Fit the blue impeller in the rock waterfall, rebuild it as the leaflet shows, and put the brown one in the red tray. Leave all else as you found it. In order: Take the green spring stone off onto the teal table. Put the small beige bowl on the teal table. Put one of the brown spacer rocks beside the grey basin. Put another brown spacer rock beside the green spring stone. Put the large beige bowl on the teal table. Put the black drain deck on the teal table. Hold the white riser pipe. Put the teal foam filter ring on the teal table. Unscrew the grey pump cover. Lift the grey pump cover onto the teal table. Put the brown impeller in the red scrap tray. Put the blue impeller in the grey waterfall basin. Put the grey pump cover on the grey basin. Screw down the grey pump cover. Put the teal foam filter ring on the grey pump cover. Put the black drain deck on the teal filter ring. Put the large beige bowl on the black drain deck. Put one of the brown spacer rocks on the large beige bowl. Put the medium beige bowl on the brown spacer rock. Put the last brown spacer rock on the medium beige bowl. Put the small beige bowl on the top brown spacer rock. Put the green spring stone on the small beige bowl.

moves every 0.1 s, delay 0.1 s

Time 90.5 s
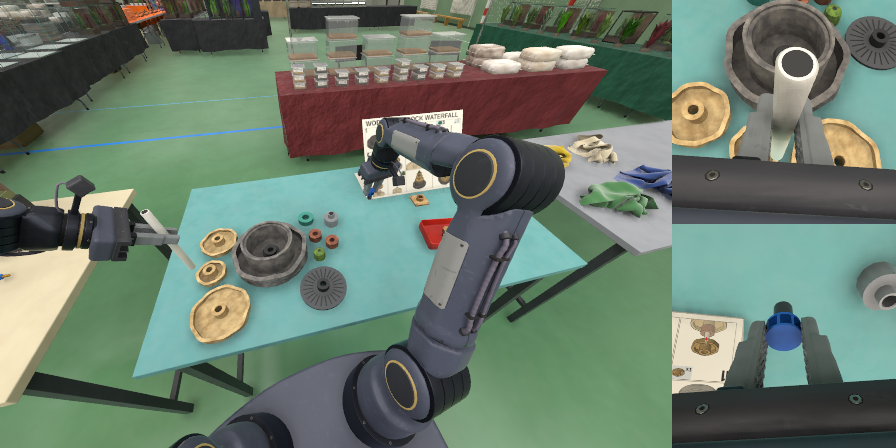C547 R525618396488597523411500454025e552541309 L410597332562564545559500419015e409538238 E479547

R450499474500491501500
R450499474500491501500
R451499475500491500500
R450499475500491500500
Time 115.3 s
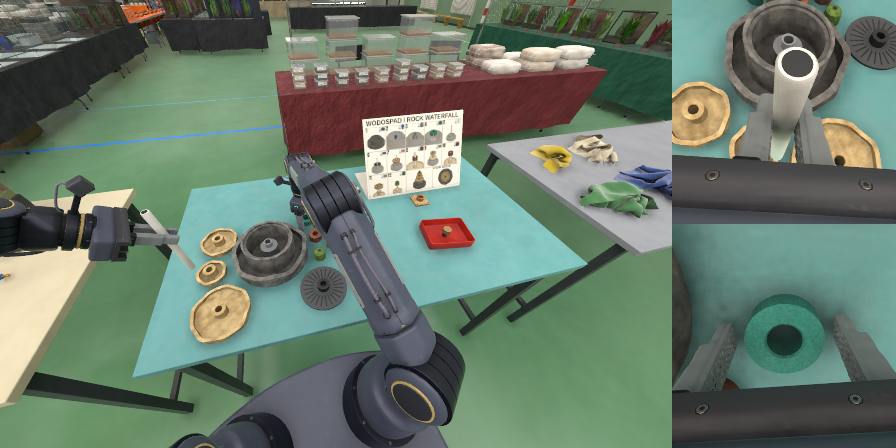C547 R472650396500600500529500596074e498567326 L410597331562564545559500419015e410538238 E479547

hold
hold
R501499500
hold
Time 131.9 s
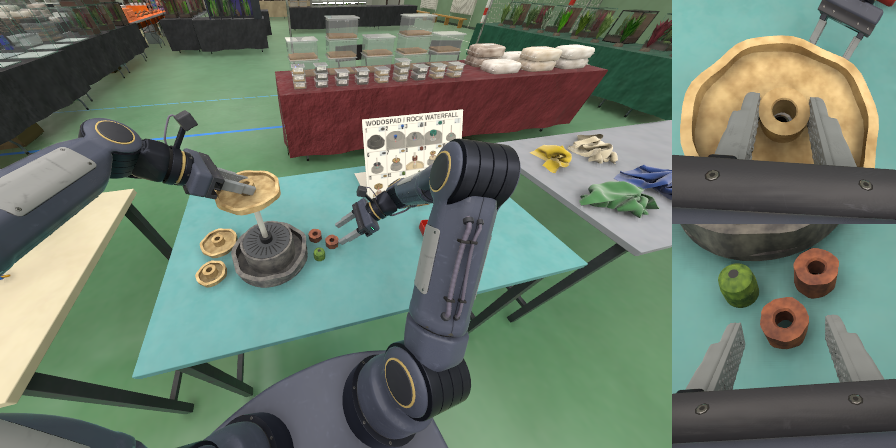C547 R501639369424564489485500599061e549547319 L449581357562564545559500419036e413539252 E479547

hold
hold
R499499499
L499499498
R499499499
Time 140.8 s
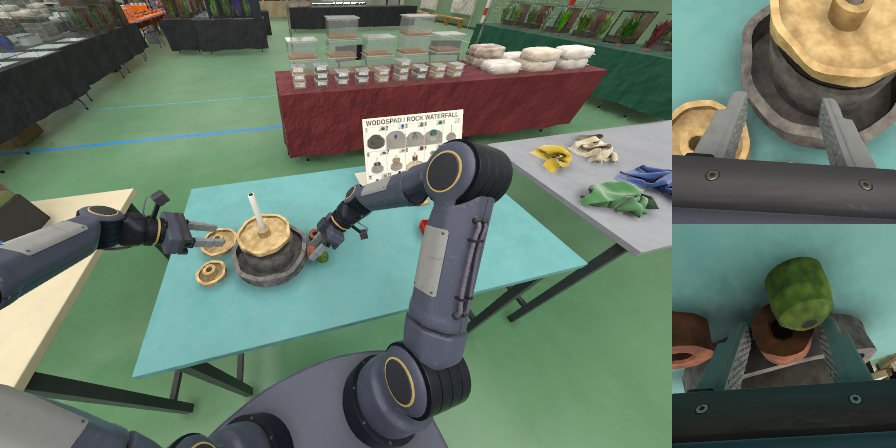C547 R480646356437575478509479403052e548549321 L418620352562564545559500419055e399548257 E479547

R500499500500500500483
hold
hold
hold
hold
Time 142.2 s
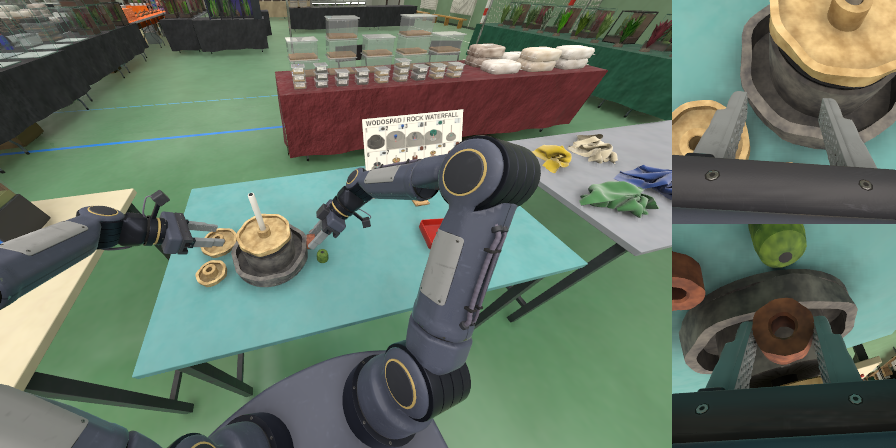C547 R480633357438575478509479403042e551544314 L418620352562564545559500419055e399548257 E479547

R500499499
R500496499
R500482499500503497500
R500466500500505493500
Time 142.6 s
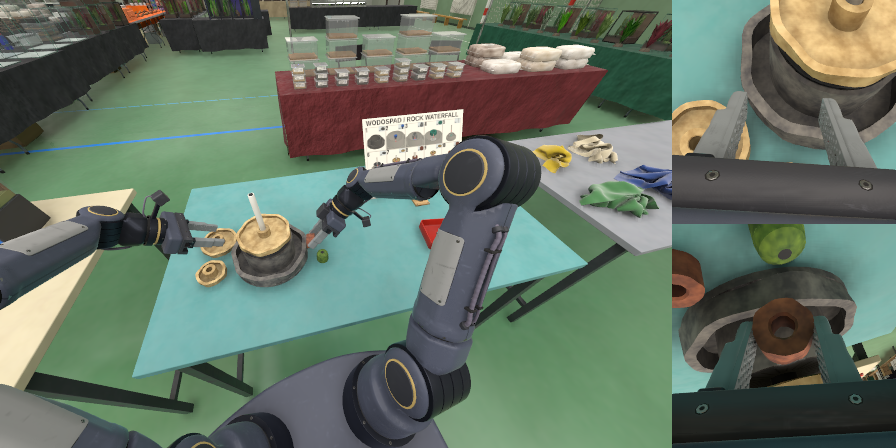C547 R480632357437575478509479403042e551544314 L418620352562564545559500419055e399548257 E479547

R501453500500507491500
R501447500500508490500
R501443500500508490500
R500443500499508490500
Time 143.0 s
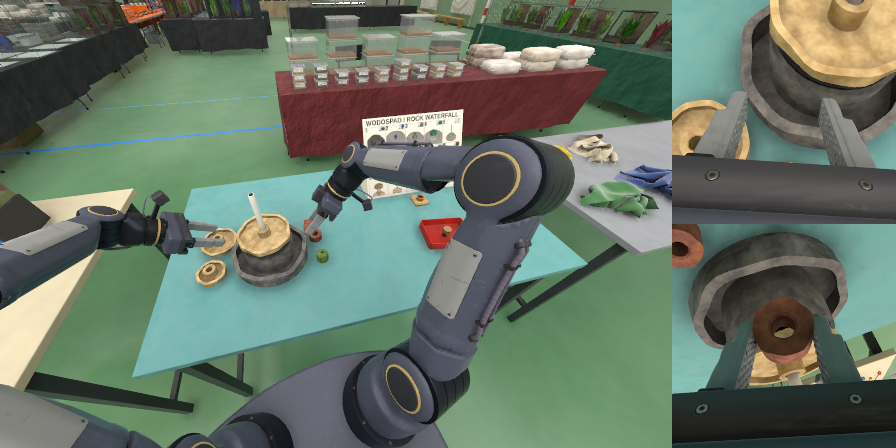C547 R481612357446583484496479402042e552538302 L418620352562564545559500419055e399548257 E479547

R500443500499509490500
R500446500499509489500
R498450500498512489500
R495457500496516488500
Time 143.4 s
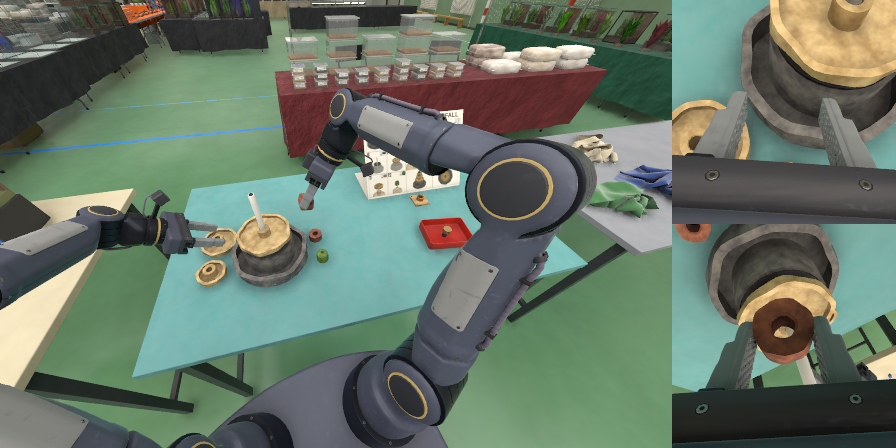C547 R481591357456589489482479404042e551536299 L418620352562564545559500419055e399548257 E479547

R493473500494525487500
R491488500492534487500
R490497499491538487500
R489499499490539488500
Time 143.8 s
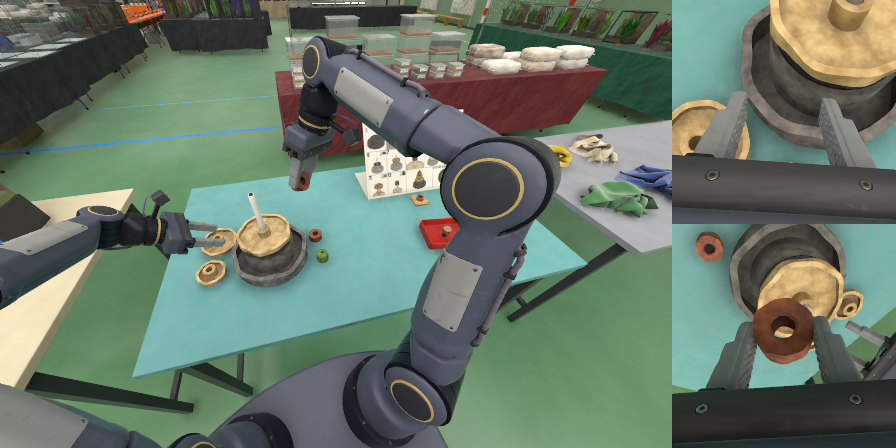C547 R478578358471596494446478419042e543536300 L418620352562564545559500419055e399548257 E479547

R488500499490540488500
R488500498491539490500e471503504
R487500498493540495500e477502499
R485499499495542499500e485501497
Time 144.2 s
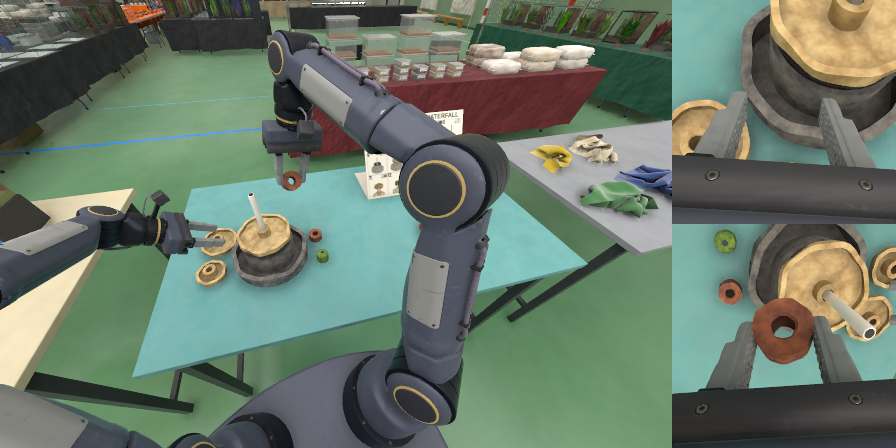C547 R473578357485599493408483465042e531537303 L418620352562564545559500419055e399548257 E479547

R485499500496543500500
R486499500496542500500
R485500499494541502500
R484499499491540505500
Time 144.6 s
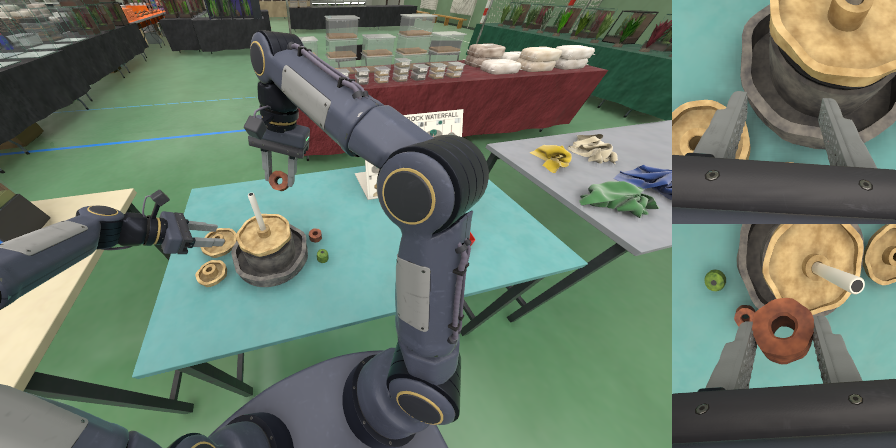C547 R466578357483598496405484526042e526537301 L418620352562564545559500419055e399548257 E479547

R482499498487537510500
R480498497483535514500
R481498497481534517500
R481497498481534519500
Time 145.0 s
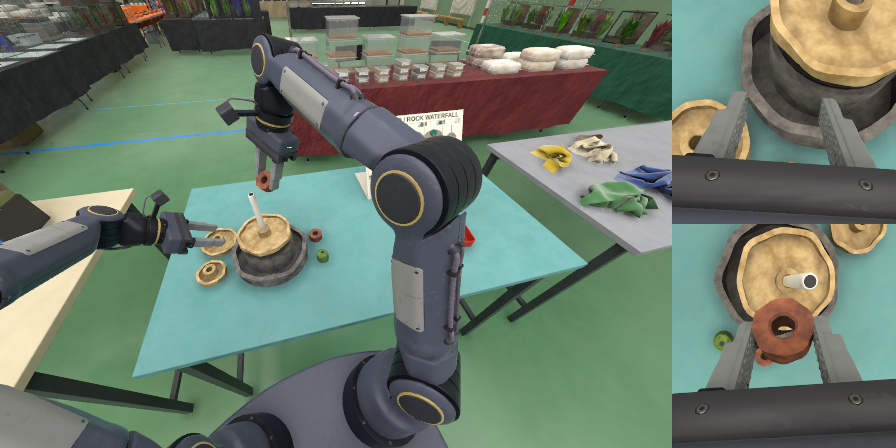C547 R457578357465593490440486578042e526538301 L418620352562564545559500419055e399548257 E479547

R482499498481530522500
R483500499483524526500
R488503499487517523500
R494506499492510517500
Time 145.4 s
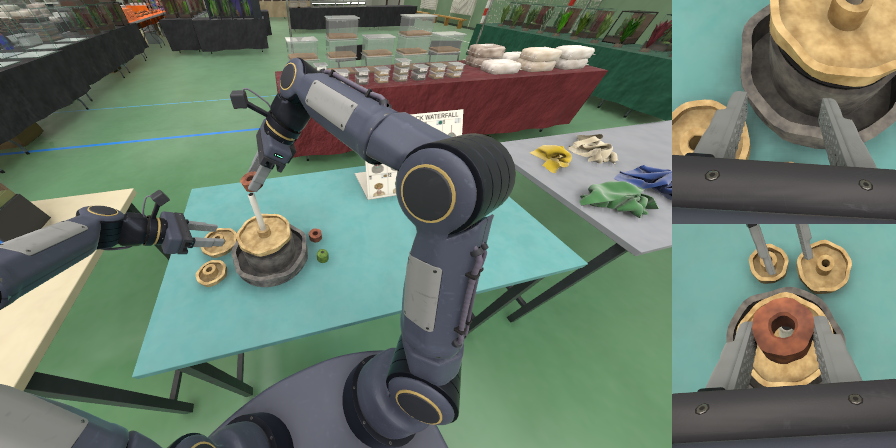C547 R449578357433573488479497598042e535536299 L418620352562564545559500419055e399548257 E479547

R498511499496505509500
R500513500499502504500
R500509499
hold
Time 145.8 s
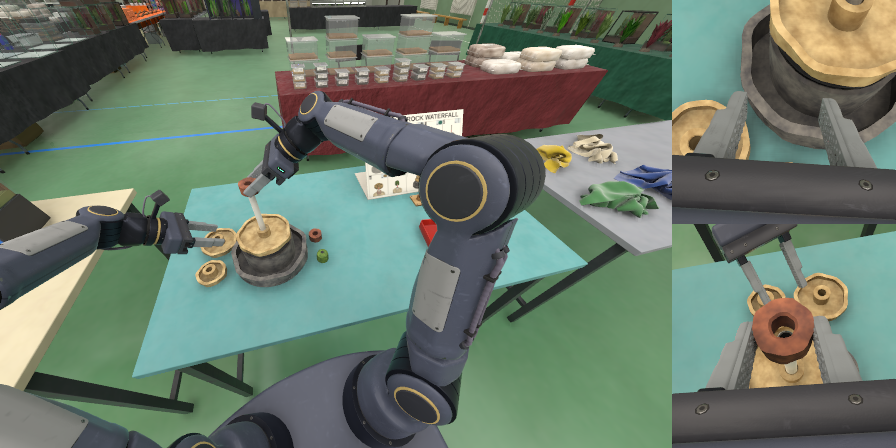C547 R448582357424564489486500599042e538536299 L418620352562564545559500419055e399548257 E479547

hold
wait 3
R502499499
hold
hold
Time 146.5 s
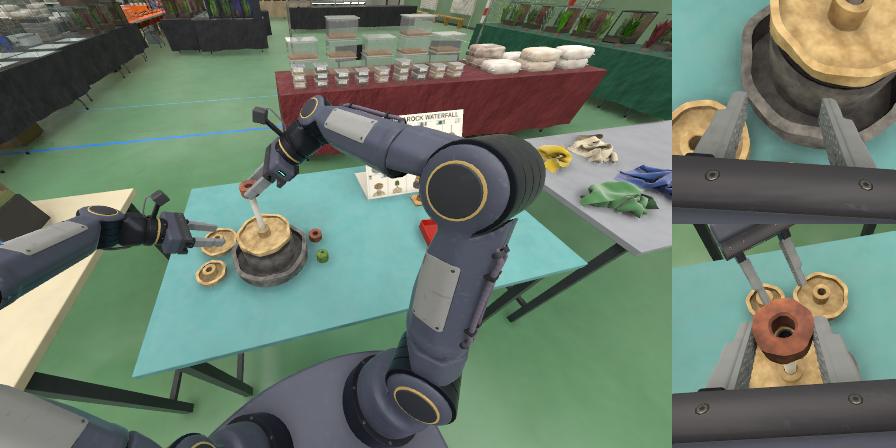C547 R448583357424564489486500599042e538536299 L418620352562564545559500419055e399548257 E479547

hold
L488499507
L476500515
L467506521
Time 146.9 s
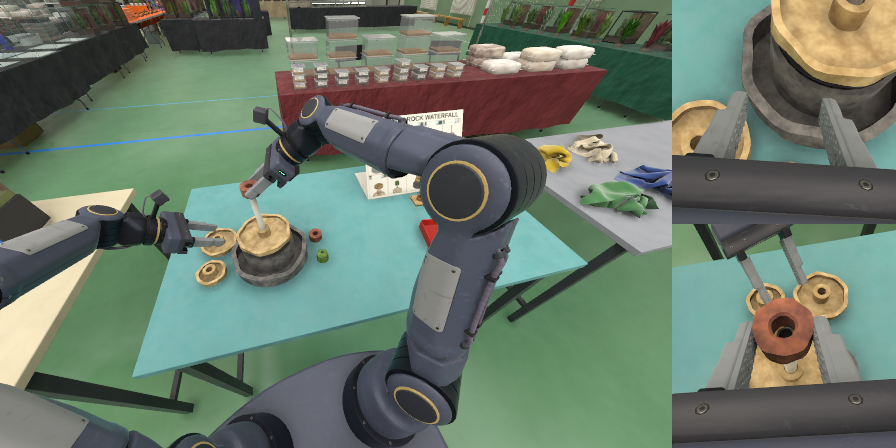C547 R448583357424564489486500599042e538536299 L416620353562564545559500419055e399549258 E479547

L466513522
L470524520
L477532515
L484531510
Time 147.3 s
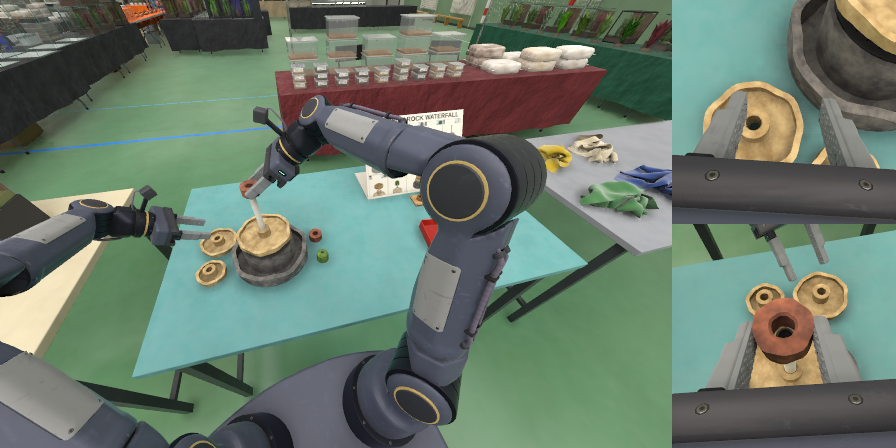C547 R448583357424564489486500599042e538536299 L403626362562564545559500419055e393559268 E479547

L490523506
L496513503
hold
hold
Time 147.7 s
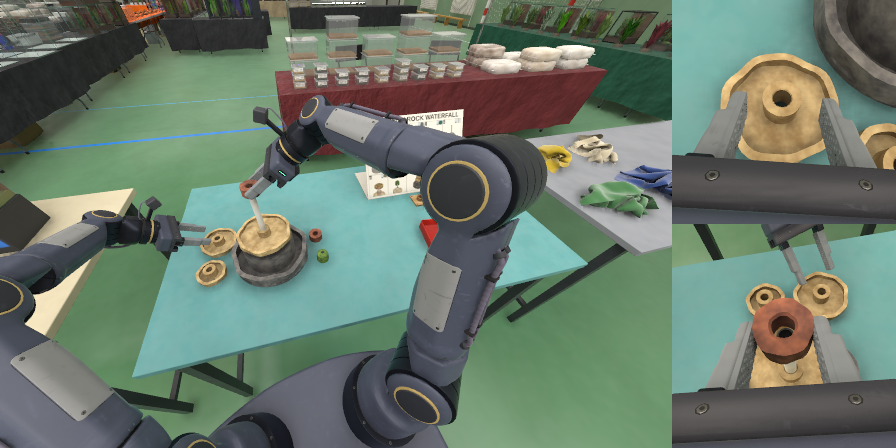C547 R448583356424564489486500599042e538536299 L398637365562564545559500419055e390566273 E479547

hold
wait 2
L501498499
hold
hold
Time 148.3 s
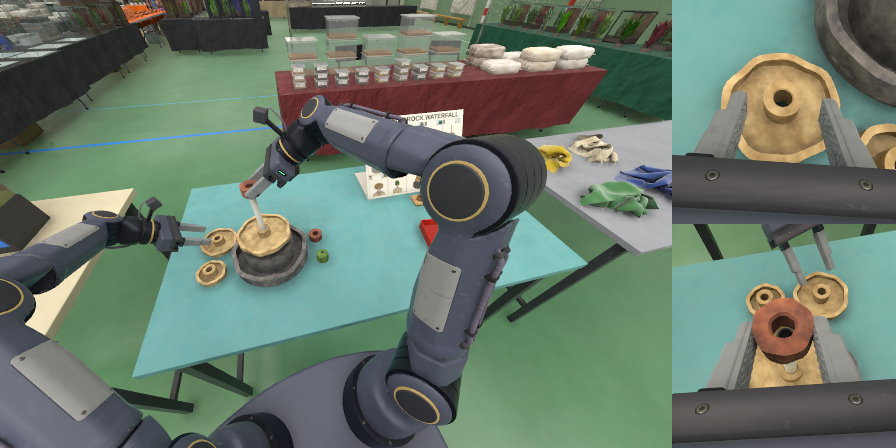C547 R448583356424564489486500599042e538536299 L398636365562564545559500419055e390566273 E479547

hold
R499501499 L503502501
R498502499 L505506502
R498505499 L506508503
R500509499 L506507503
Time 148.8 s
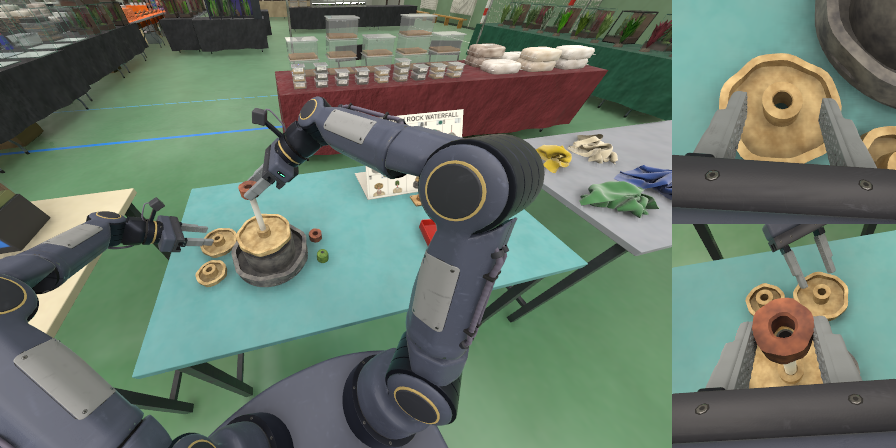C547 R447584356424564489485500599042e537536299 L399639366562564545559500419055e390567274 E479547

R501516499 L505506503
R501524499 L505507502
R501535499 L505508502
R501543499 L505507503
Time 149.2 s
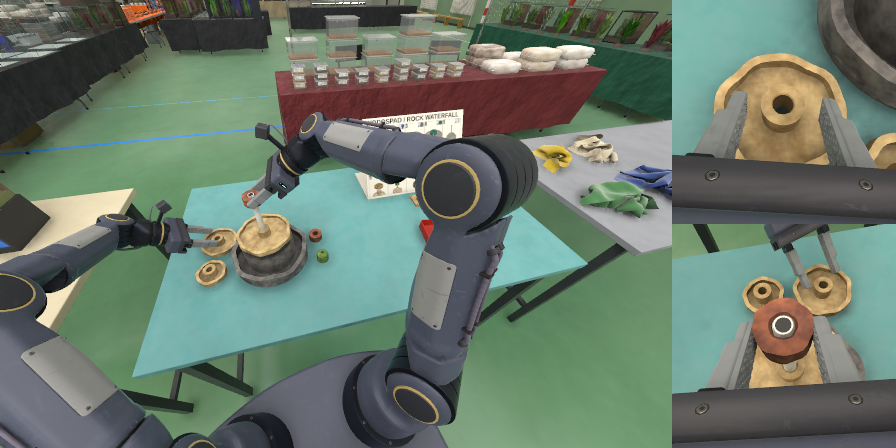C547 R447595356424564489486500599042e537537301 L401642368562564545559500419055e390568276 E479547

R501547499e488506513 L505507503
R501545499 L505507503
R501534499 L505506502
R502522499 L504504501
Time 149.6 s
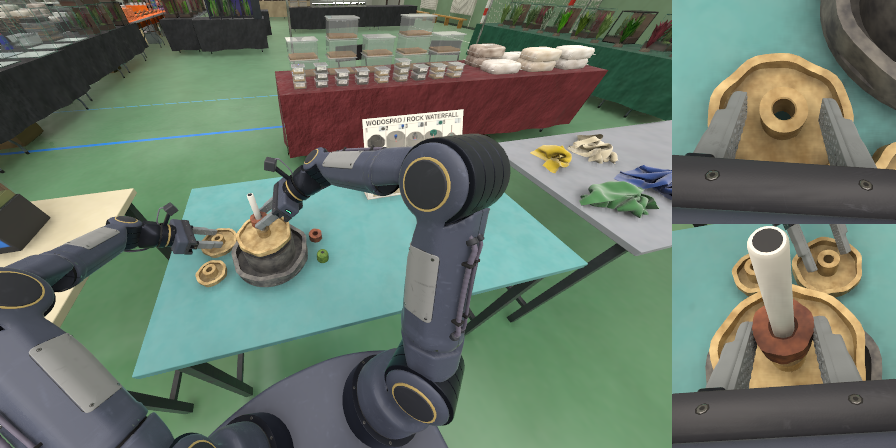C547 R447612356424564489485500599042e534538305 L402645369562564545559500419055e390570277 E479547

R502510499 L502502500
hold
R501502499499500499500
R501502499499500499518 L500499500500500500473
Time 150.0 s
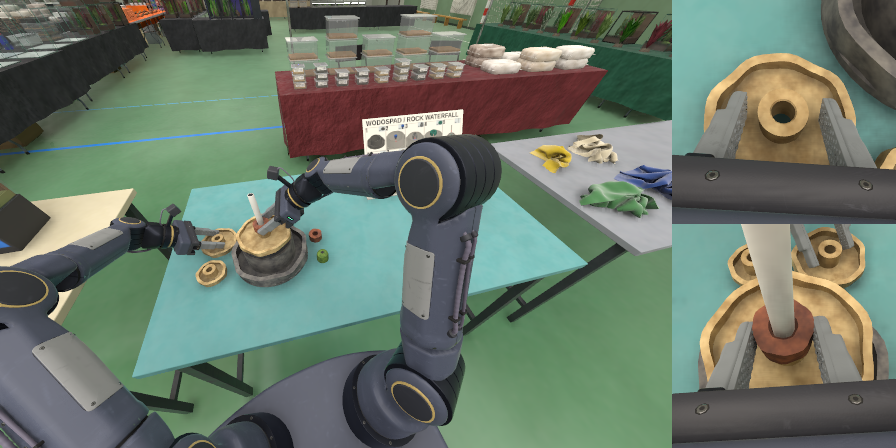C547 R447615356424564489486500599042e533539307 L403646369562564545559500419055e390570278 E479547

hold
hold
L501499499
hold
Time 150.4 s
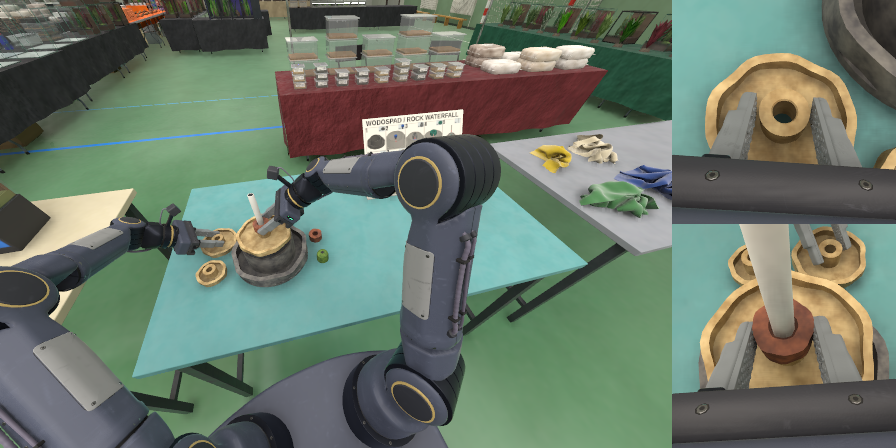C547 R448616356424564489486500599052e533539307 L403646370562564545559500419036e390570278 E479547

hold
R501497500 L501497499
R506491500 L501486499
R512484501 L501471499500500500490
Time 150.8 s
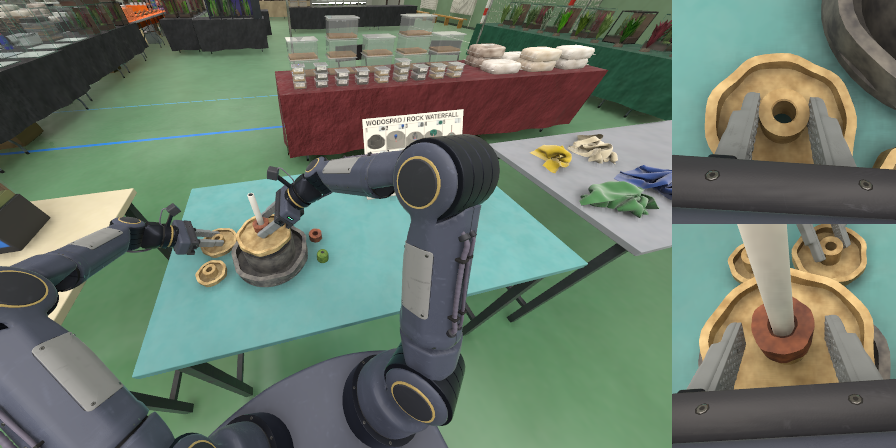C547 R448615356424564489486500599060e533539307 L403644369562564545559500419036e390569277 E479547

R519478501 L502457499
R524477502 L504448499
R530483503 L506444498
R533492505 L509446497
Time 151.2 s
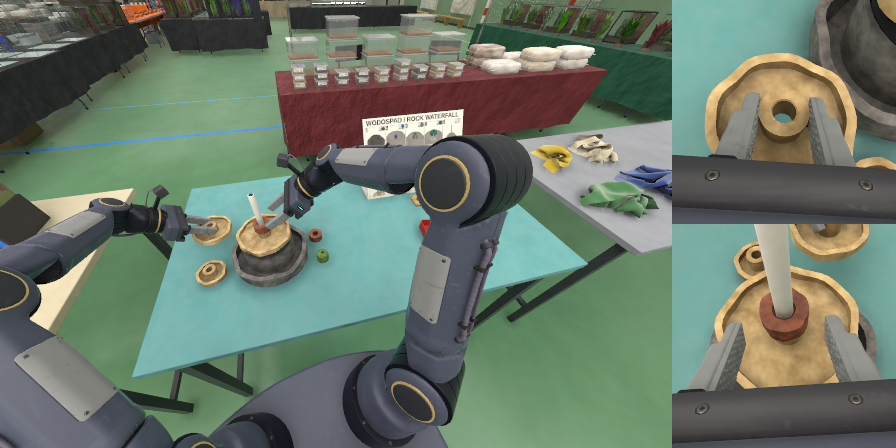C547 R458606358424564489486500599060e540537303 L404624369562564545559500419035e395561273 E479547

R533501506 L511447497
R532507508 L512446497
R527515510 L511447496
R523521512 L511447496
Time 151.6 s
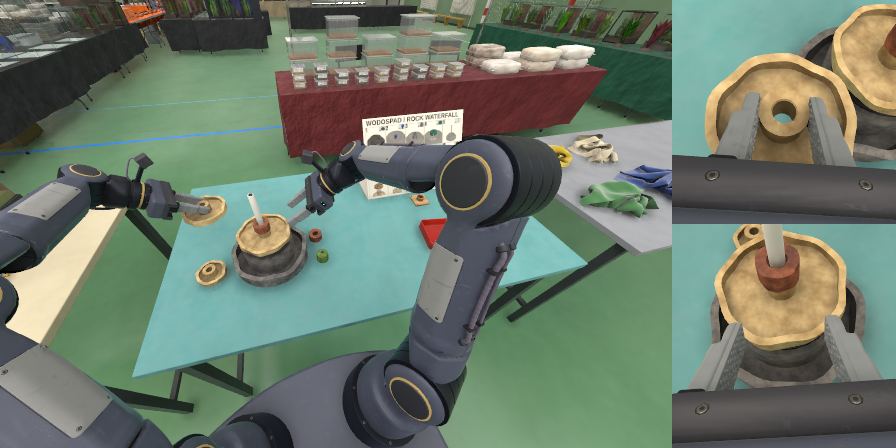C547 R469608361424564489486500599060e544537302 L408605368562564545559500419035e399555270 E479547

R520526513 L513446496
R518527513 L516448495
R516527512 L525456493
R515527512 L535467490
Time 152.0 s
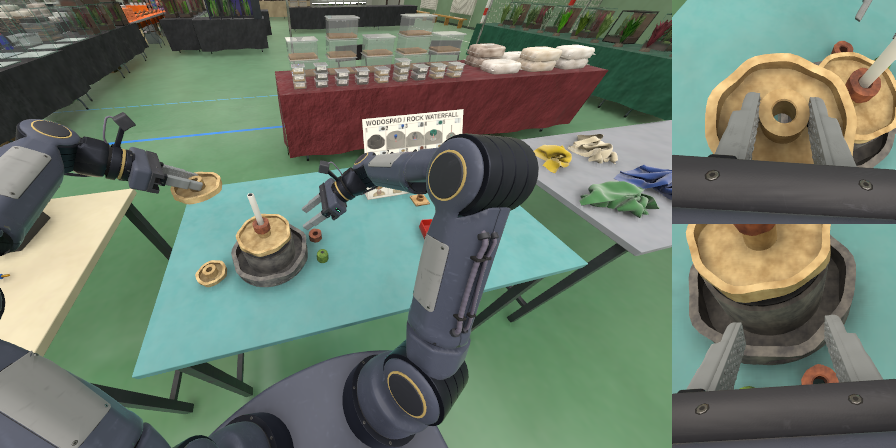C547 R477619366424564489486500599060e543540308 L414583366562564545559500419035e404549266 E479547

R515528513 L545482487
R514528513 L549496485
R514527512 L552504485
R513523511 L549507485
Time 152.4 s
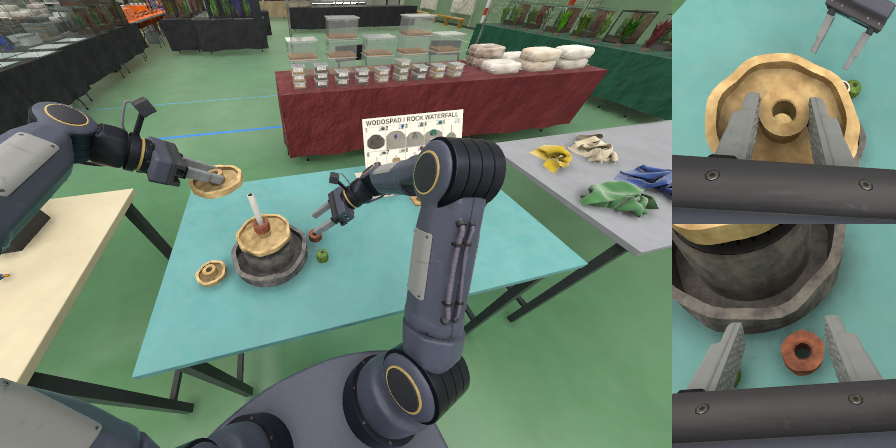C547 R483631372424564489485500599060e542545317 L433577361562564545559500419035e410543259 E479547

R510518508 L541507487
R507513505 L530505490
R503507502 L516502494
L506500497
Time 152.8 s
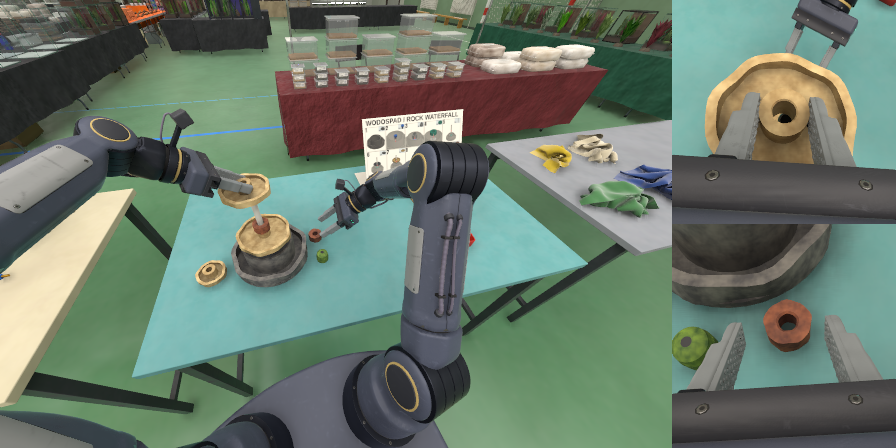C547 R487639376424564489485500599060e541550323 L449580357562564545559500419035e414539252 E479547

hold
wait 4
L499499499
hold
hold
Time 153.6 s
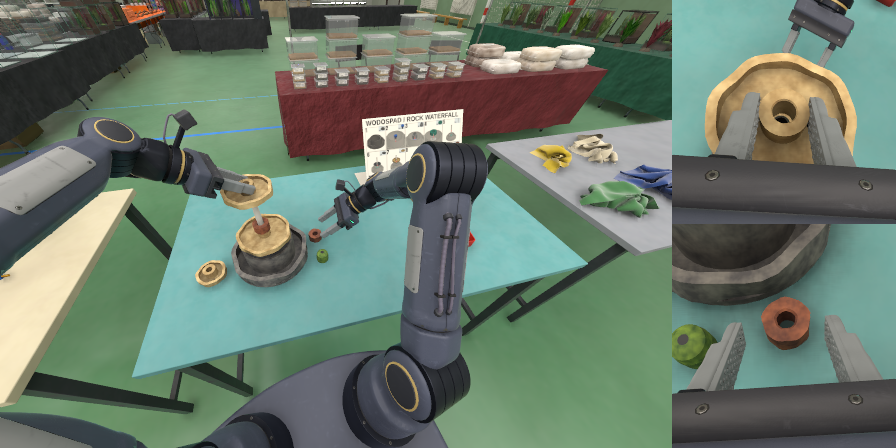C547 R487639376424564489486500599060e541550323 L449581357562564545559500419035e414539252 E479547

hold
R498502499 L502500500
R496505499 L503502500
R495507499 L502505500
R495507499 L501509499
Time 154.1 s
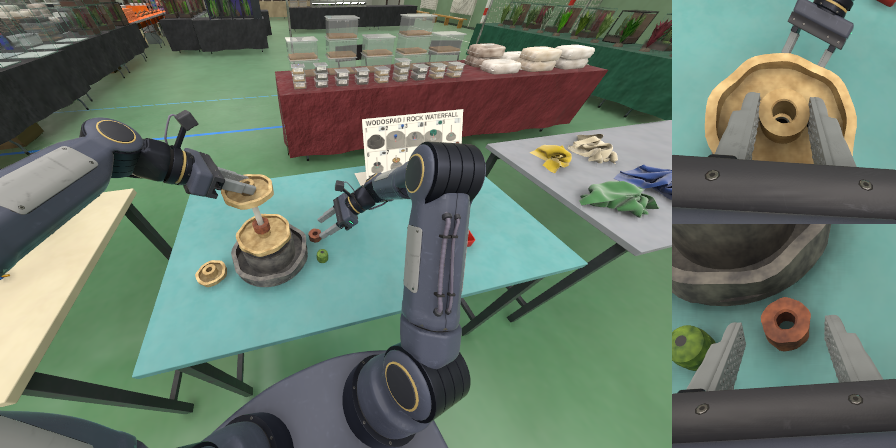C547 R486640376424564489486500599060e541550324 L449581358562564545559500419035e414539252 E479547

R494507498 L500514499
R494507498 L500519499
R494507498 L500527499
R494507499 L500534499
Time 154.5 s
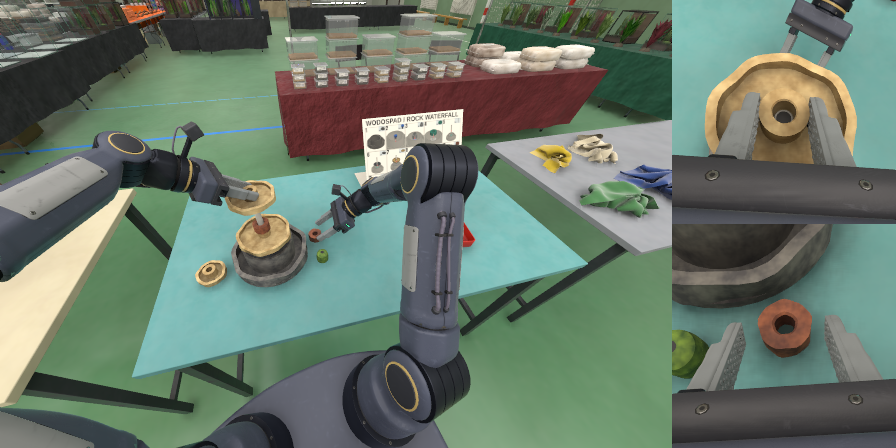C547 R484643375424564489485500599060e540552326 L449587358562564545559500419035e414539253 E479547

R494507499 L500537499
R495507498 L500535499
R496506498 L501527499
R497504499 L500516499
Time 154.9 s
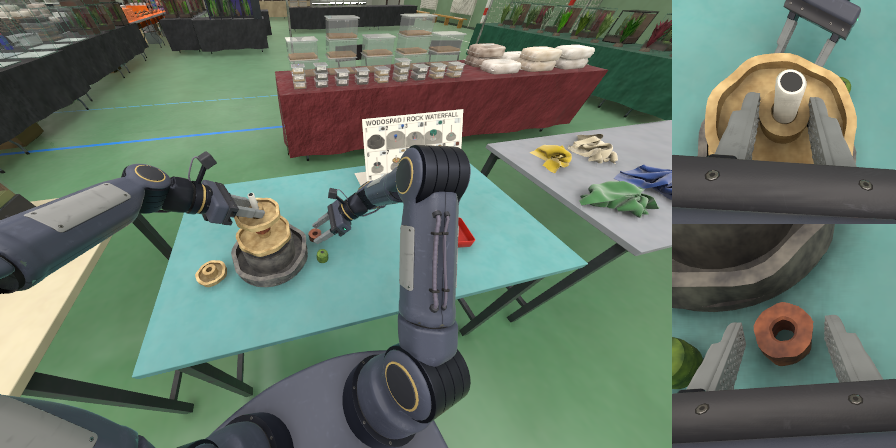C547 R481646375424564489486500599060e538553327 L450602358562564545559500419035e412541256 E479547

R498502499 L500507498
L500501498
hold
R500499499500500500473 L501500499500500500519
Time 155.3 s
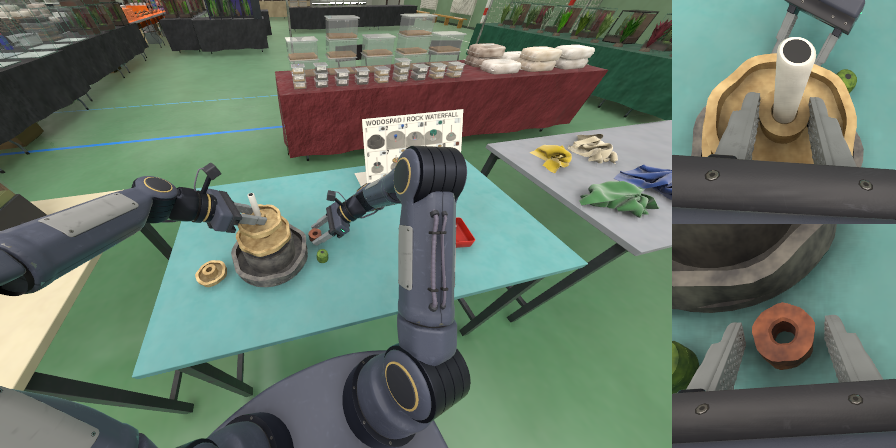C547 R480648375424564489486500599060e538554328 L449607358562564545559500419035e411542257 E479547

hold
hold
hold
hold
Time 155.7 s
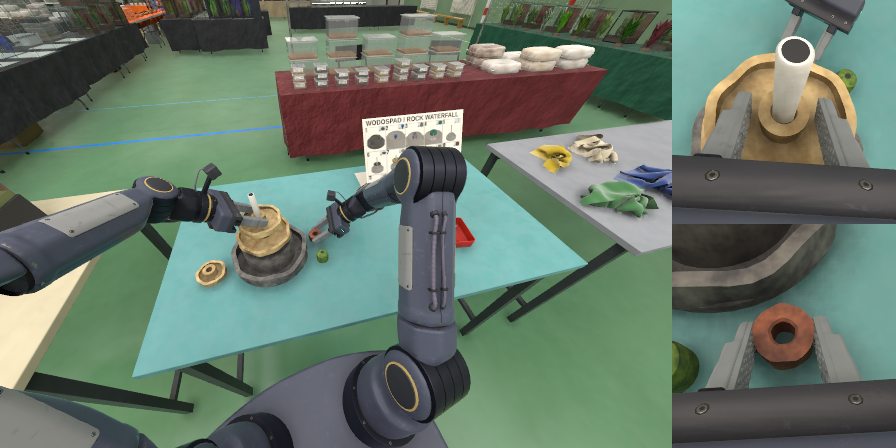C547 R480648375424564489486500599042e538554328 L450607358562564545559500419054e411542257 E479547

hold
R500497500 L499497498
R500486500e497494494 L494489495
R500471499 L487480490
R499457498 L479476484
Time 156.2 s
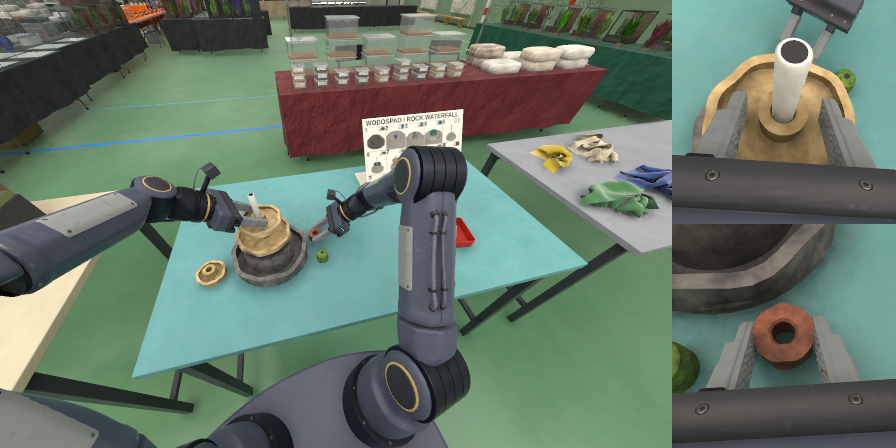C547 R480644375424564489486500599041e537551325 L448604356562564545559500419054e411541254 E479547

R498449497 L473478479
R496446497 L468488477
R494445496 L466499477
R492445495 L466512479
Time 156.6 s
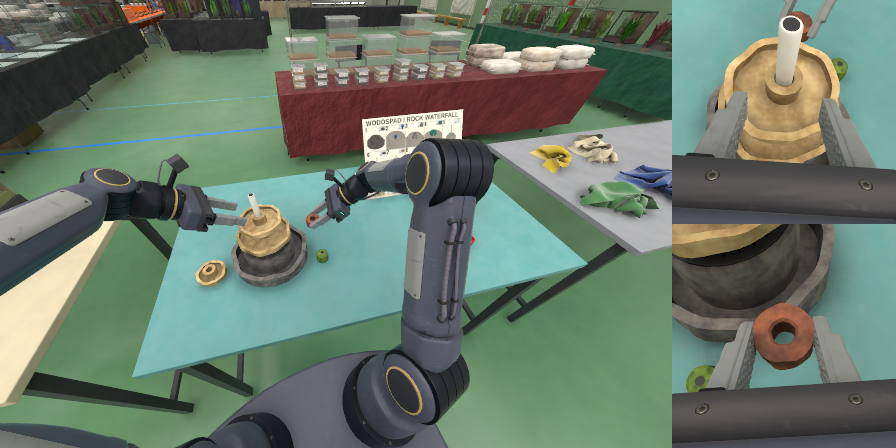C547 R479626375424564489486500599041e540545317 L438598350562564546559500419054e410539247 E479547

R492447495 L469521483500500500497
R492447495 L471528488
R491447494 L473531490500500501495
R488447493 L475533491
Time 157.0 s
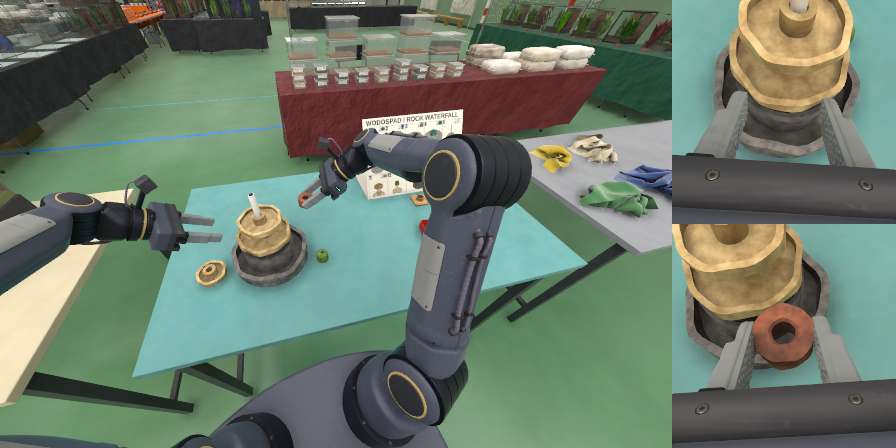C547 R476601373424565489486500599041e543539307 L423607342562564546559500420052e407541246 E479547

R484449490 L474534491
R474461484 L474534492e482512510
R463474478 L474534492
R456489475 L475532492
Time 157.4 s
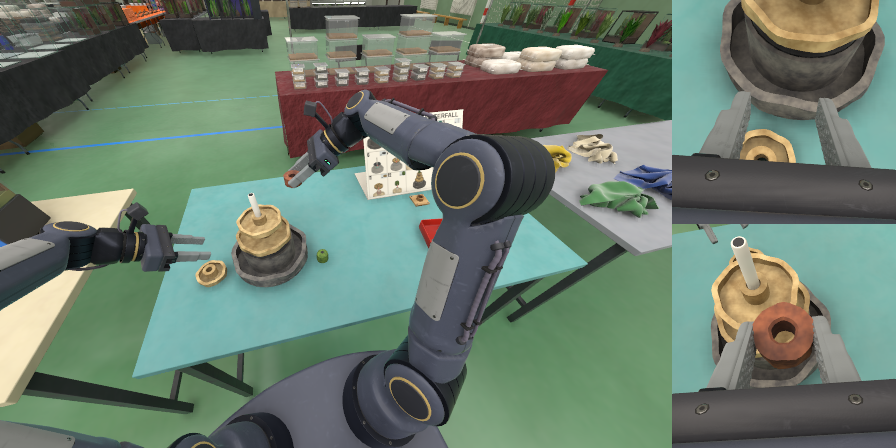C547 R469584369424565489486500599041e542537303 L413620339562564546559500419049e402544248 E479547

R456500475 L477530492500500500497
R464505479 L482524494
R472504483e488499496 L487517496
R485502490 L494508497
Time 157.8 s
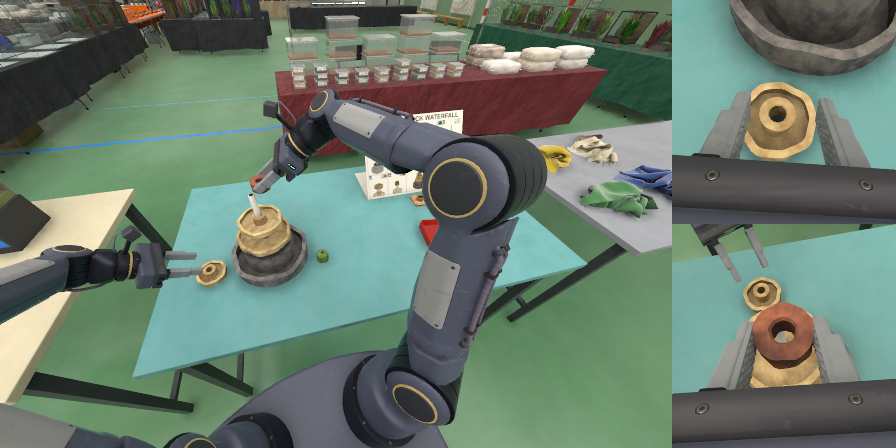C547 R451582359424565489485500599041e539536300 L404633336562564546559500419049e396549252 E479547

hold
hold
hold
hold
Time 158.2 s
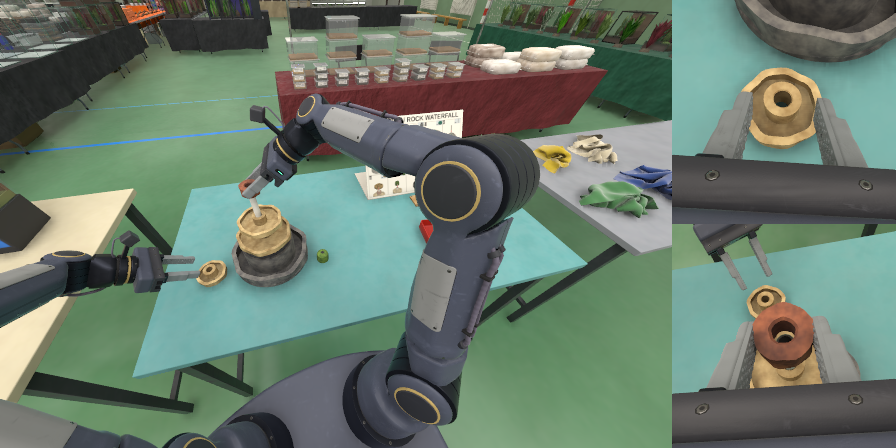C547 R447583357424564489486500599041e537536299 L402635336562564546559500419046e395550253 E479547

hold
hold
hold
L502499500
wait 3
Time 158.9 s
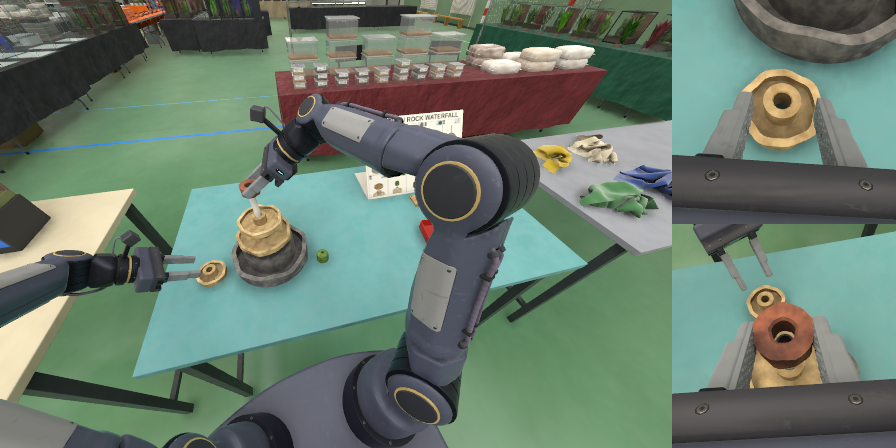C547 R447583357424564489486500599041e537536299 L402635336562564546559500419046e395550253 E479547

R500500499 L503503501
R499502498 L505507503
R499506498 L506509504
R501509499 L506509503
R502514499 L506509503
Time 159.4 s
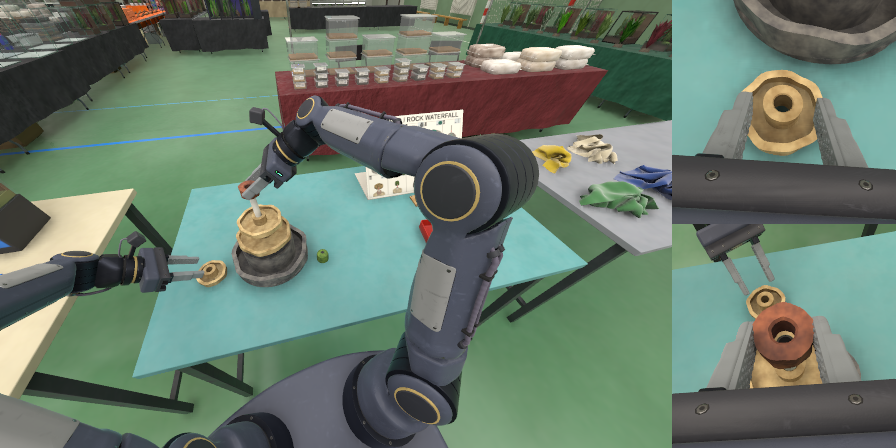C547 R447584356424564489486500599041e536536300 L404637337562564546559500419046e394551254 E479547

R501520499 L506509504
R501528499 L506508504
R501532500 L506508503
R501528499 L505508503
